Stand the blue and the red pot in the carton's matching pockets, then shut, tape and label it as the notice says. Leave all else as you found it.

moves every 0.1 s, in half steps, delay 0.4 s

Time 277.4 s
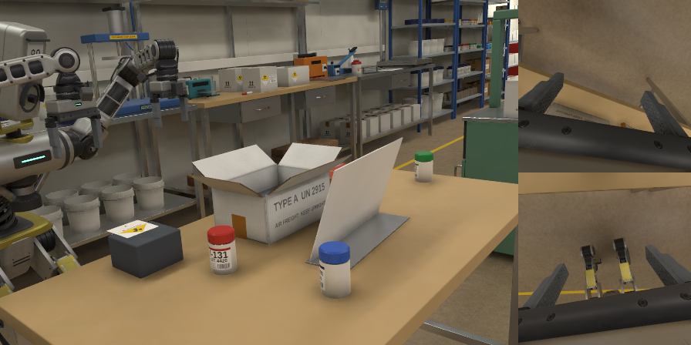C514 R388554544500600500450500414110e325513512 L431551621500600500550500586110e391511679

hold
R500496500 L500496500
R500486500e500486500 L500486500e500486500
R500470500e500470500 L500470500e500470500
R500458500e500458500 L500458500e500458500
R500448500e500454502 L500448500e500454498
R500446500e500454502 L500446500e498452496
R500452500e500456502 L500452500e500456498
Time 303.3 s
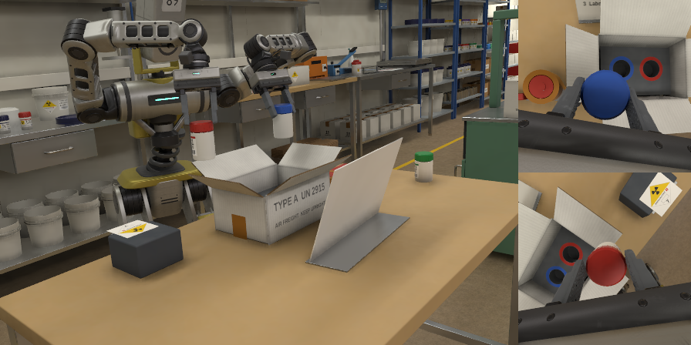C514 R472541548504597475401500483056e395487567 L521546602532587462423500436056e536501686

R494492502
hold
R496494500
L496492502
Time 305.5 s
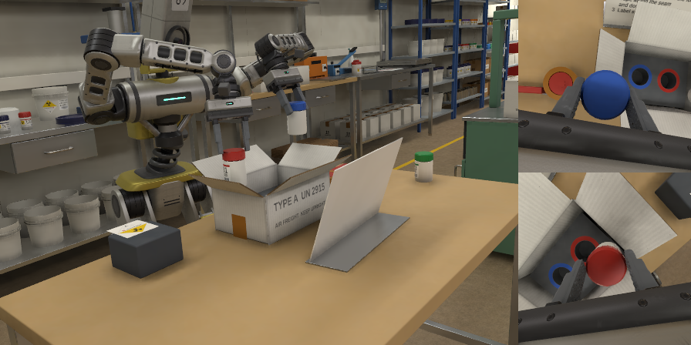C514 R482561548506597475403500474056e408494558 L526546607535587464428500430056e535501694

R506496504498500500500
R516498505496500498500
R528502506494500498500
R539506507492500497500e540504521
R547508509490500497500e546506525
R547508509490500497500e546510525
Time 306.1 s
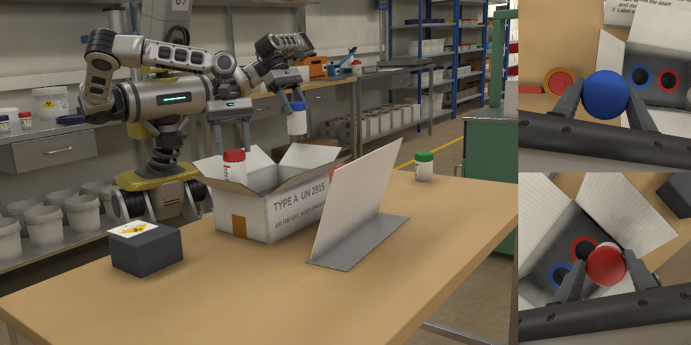C514 R483562549506596474403500474056e409494558 L526546607535587464428500430056e535501694

R539516507492500497500e539514519
R528526506494500498500e531518514
R514534503e522520504
R504538502e514518499
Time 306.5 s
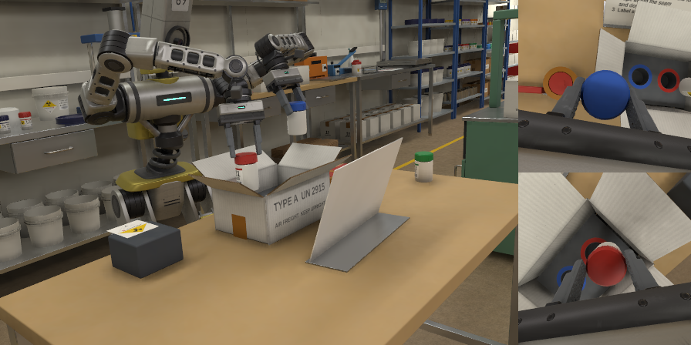C514 R492564550508595468403500475056e418496563 L526546607535587464428500430056e535501694

R498536502e508514497
R498528502
R498524502
R498530502
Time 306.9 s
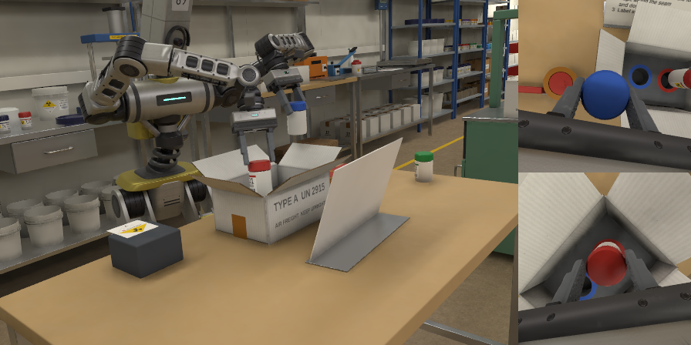C514 R497572550509593465403500475056e423501564 L526546607535587464428500430056e535501694

R496546500
R498562498
R500572496
R502574494
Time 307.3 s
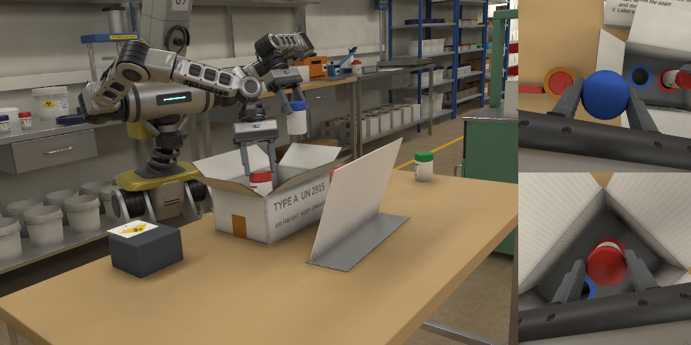C514 R497576551510593464403501475056e424502564 L526546608535586464428500430056e535501694

R499564490500500504500
R499538492
hold
R495520508500498502524
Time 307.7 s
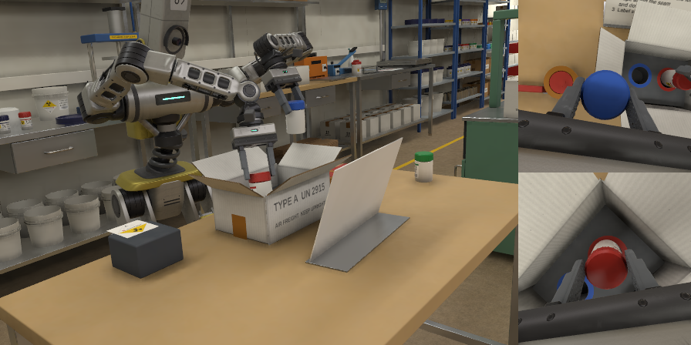C514 R497584552510593465403501475056e425506563 L526546608535586464428500430056e535501694

hold
hold
R498498500
hold
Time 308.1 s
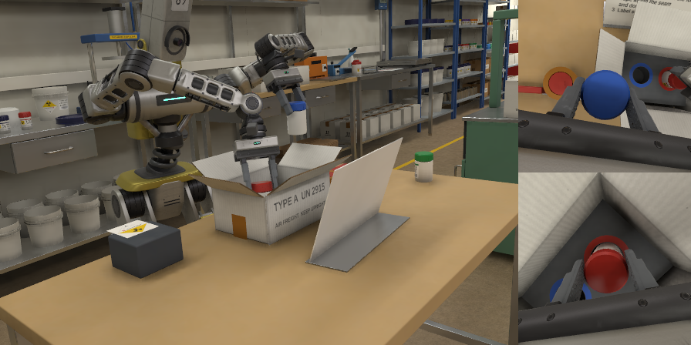C514 R498588550509593465403500475073e426508563 L526546607535587464428500430056e535501694

hold
R500500500
hold
R498494502 L494496498
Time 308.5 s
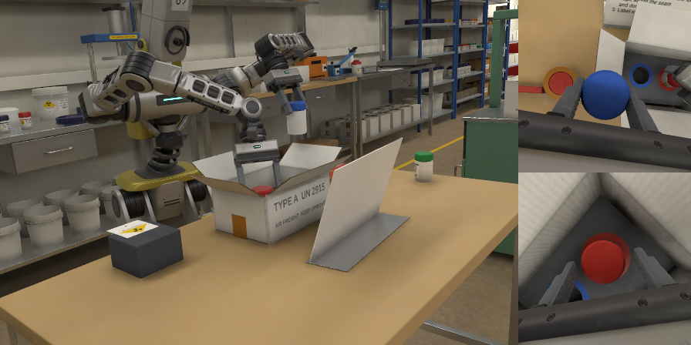C514 R497589551509593465403500474080e427509563 L526546607535587464428500430056e535501694

R498480502 L486500495
R498460502 L471504490
R496440502502502498500 L459506483
R490426499508508493460 L457506481
R479420491515516489460 L465504486500498500500
R469424484525524484460e438466474 L479502493
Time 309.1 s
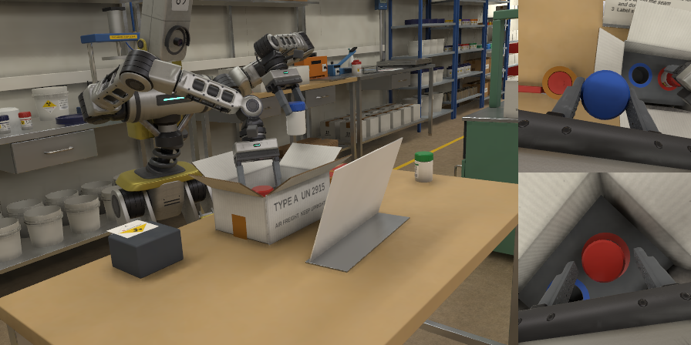C514 R497585551509593465403500474080e426506563 L523547606535587464428500430056e535499691

R458432477533532482460
R448442470541538479500
R439450464545540481500 L498494500
R435462460545540485500
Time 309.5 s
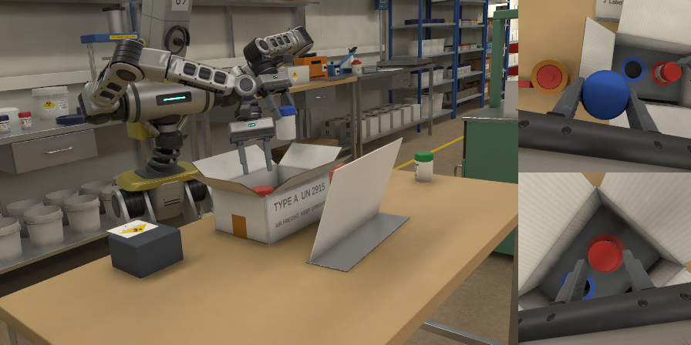C514 R493569549513596474401509486035e416499560 L517549603535587465429500429056e533496684

R431476459547538487500
R429492457547538491500
R427508455550538495500
R433520459548536497500e442540478
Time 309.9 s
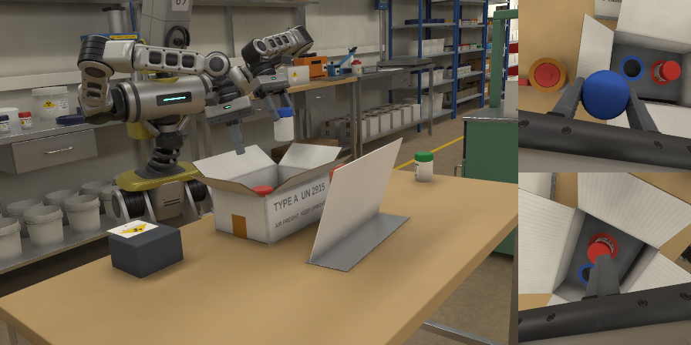C514 R483559543521598496403522514000e397499551 L516550603535587465429500429056e533496684

R437530462546534501500
R448532470538528503500
R464526478526520502500
R481516489514512501500
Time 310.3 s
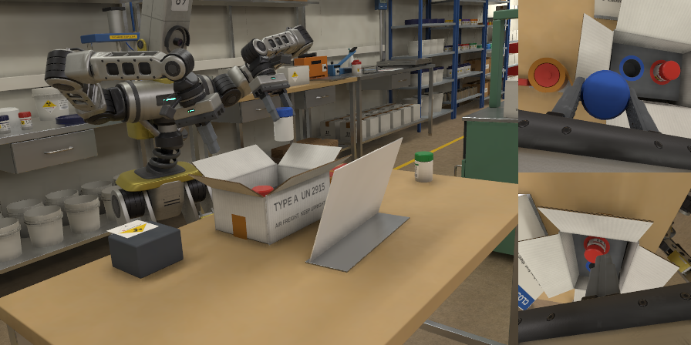C514 R468558534530593523414516548000e382508544 L516550603535587465429500430056e533495684

R492506497
hold
R500498500500500500500
hold
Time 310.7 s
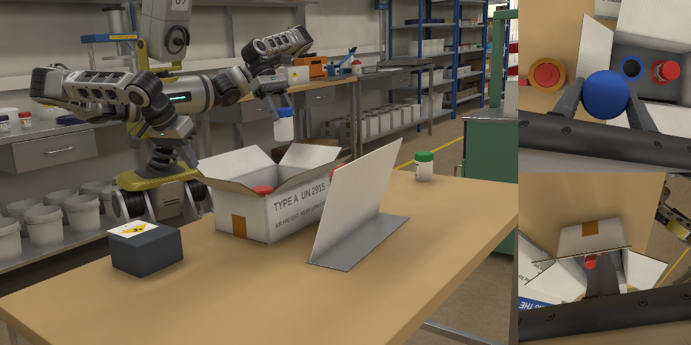C514 R459564528535585539424501565000e377514542 L516550603535587465429500429056e533495684

hold
hold
hold
L500494500
hold
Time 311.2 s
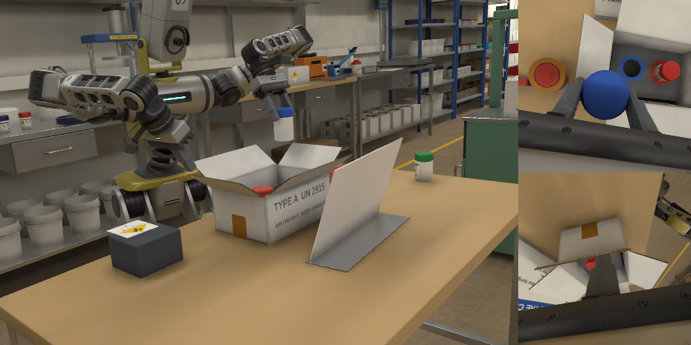C514 R458564527535585540425500566000e377514542 L516550603535587465429500429056e534495684

hold
R498500500 L498494500
hold
L498496498
L499500490
L499508480
L497520462
L496528446e492490440
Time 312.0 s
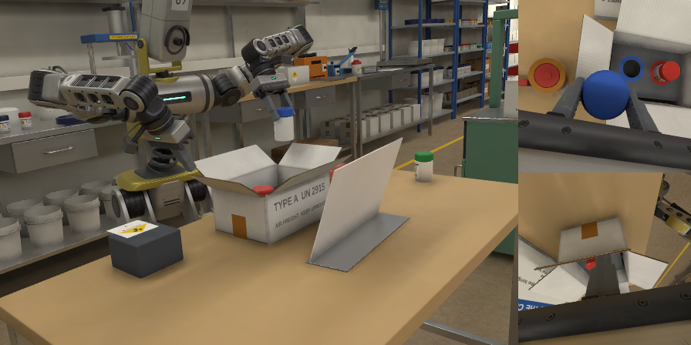C514 R458564527535585540425500566000e377514542 L516550602535587465429500430056e533495684

L495534434e489492429
L497536430e489498427
L497536430e489506427
L497534432498500498500e487510429
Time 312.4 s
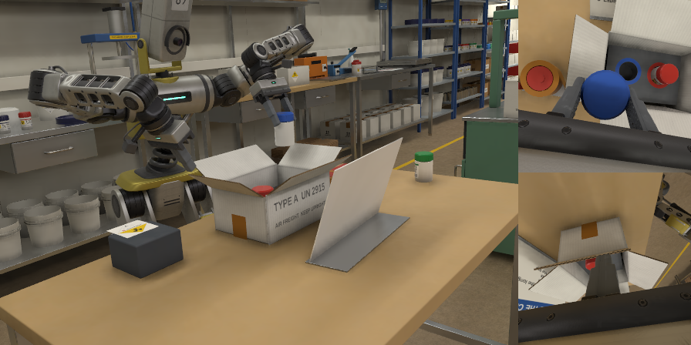C514 R458565527535585540425500566000e377514542 L516554595535587465429500429056e533494675

L496536436e487514433
L496538440e486516437
L497542456e491520451
L498542472e496522464
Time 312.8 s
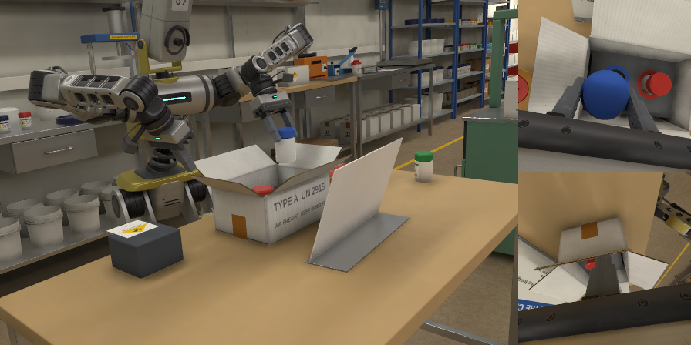C514 R458565527535585540425500566000e377514542 L516563580535587465429500429056e531495660

L499542488e498520476
L500536496e501516486
L498530502e501514490
L498524502e501510492
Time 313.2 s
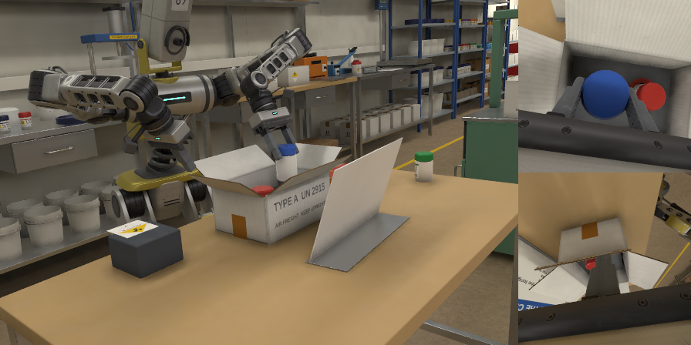C514 R458565527535585540425500566000e377514542 L516575569536586464429500429056e529500648

L498522502e502510494
L498524502e501512492
L498530502e501516490
L498532502e499516488
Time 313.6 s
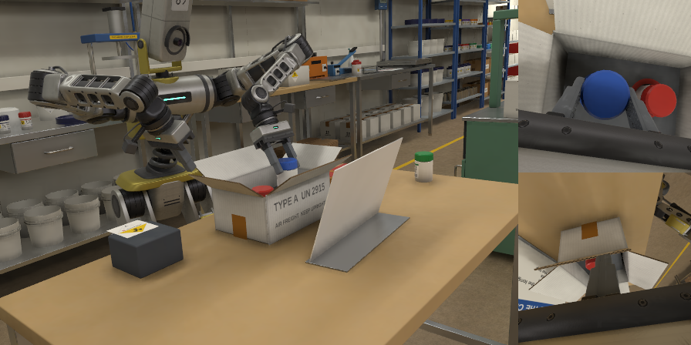C514 R458564527535585540425500566000e377514542 L516582569536586464429500429056e529504645

L498530502e499516490
L500522502e499512492
L500512502e500508494
L498504500e500504496
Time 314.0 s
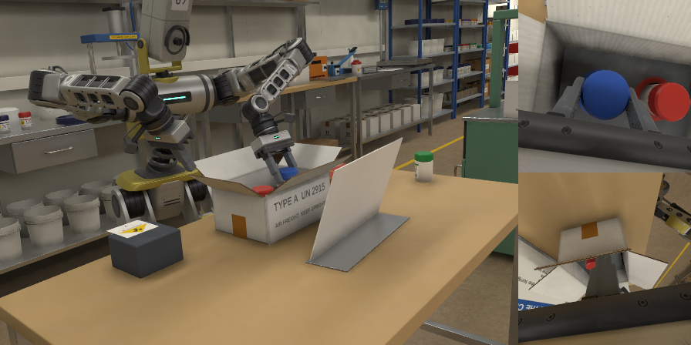C514 R458565527535585540425500566000e377514542 L516589569536586464429500430056e530507643

Le500500500
L498500500500500500524
hold
L500502502
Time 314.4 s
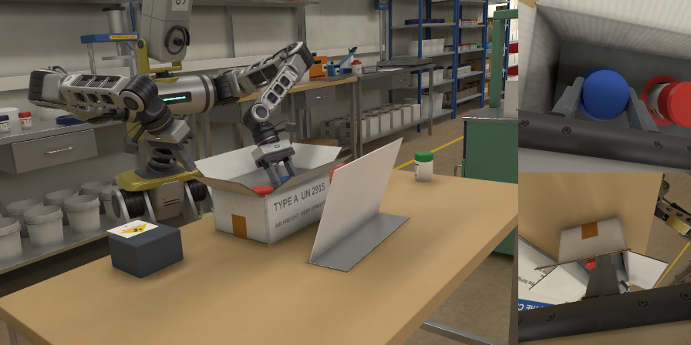C514 R458564527535585540425500566000e377514542 L516593569536586464429500429056e530509642

hold
hold
hold
hold
